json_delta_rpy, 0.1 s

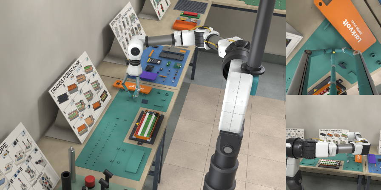R 546 -416 18, 0 0 -100, -96 -27 0, 13, tips 0 -13 199, 11 7 199, -12 6 199. Base. Camera 65 1356 1227, 20 -81 -55, -96 -27 6

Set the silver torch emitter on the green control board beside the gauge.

{"arm": {"grip": 0.11}}
